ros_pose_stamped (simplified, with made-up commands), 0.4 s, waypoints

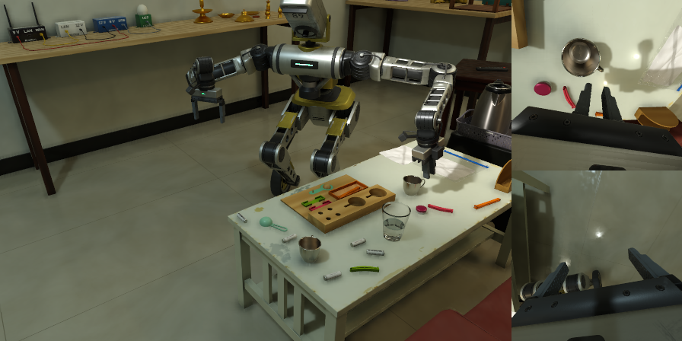R 403 -290 208, 0 0 -100, 0 -100 0, 110. L 325 538 90, -17 17 -97, -85 47 23, 20. Base. Camera 1695 554 780, -79 -39 -47, -43 90 -3
right_pose: {position: {x: 0.4026, y: -0.2896, z: 0.2081}, orientation: {x: -1.000, y: 0.000, z: 0.000, w: 0.000}}
right_gripper: {position: 0.1100}
left_pose: {position: {x: 0.3254, y: 0.5383, z: 0.0901}, orientation: {x: 0.502, y: -0.856, z: -0.118, w: 0.031}}
left_gripper: {position: 0.0197}
base: {forward: 0.0000, left: 0.0000, turn_left: 0.000}

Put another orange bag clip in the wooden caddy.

right_pose: {position: {x: 0.4026, y: -0.2893, z: 0.2082}, orientation: {x: -1.000, y: 0.000, z: 0.000, w: 0.000}}
left_pose: {position: {x: 0.2989, y: 0.6453, z: 0.0846}, orientation: {x: 0.777, y: -0.618, z: -0.114, w: -0.036}}
